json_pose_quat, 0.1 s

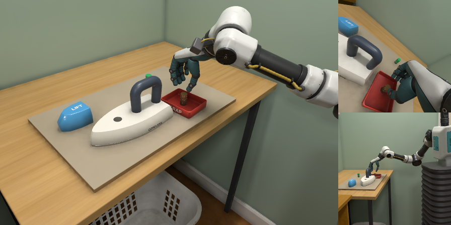R 499 -459 83, 8 -4 -100, 92 -38 8, 30, tips 15 24 124, 21 69 126, 4 69 126, -12 69 122, -28 71 109. Base. Camera 313 171 431, 28 -78 -56, -93 -36 4
{"arm": {"position": [0.499, -0.459, 0.083], "rotation": [0.036, 0.830, 0.555, 0.022], "gripper": 0.030, "thumb": [0.015, 0.024, 0.124], "index": [0.021, 0.069, 0.126], "middle": [0.004, 0.069, 0.126], "ring": [-0.012, 0.069, 0.122], "little": [-0.028, 0.071, 0.109]}, "base": [0.000, 0.000, 0.000]}

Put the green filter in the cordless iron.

{"arm": {"position": [0.530, -0.474, 0.090], "rotation": [0.035, 0.816, 0.576, 0.024], "gripper": 0.035, "thumb": [0.015, 0.021, 0.125], "index": [0.021, 0.072, 0.126], "middle": [0.004, 0.072, 0.126], "ring": [-0.012, 0.072, 0.122], "little": [-0.027, 0.074, 0.109]}}
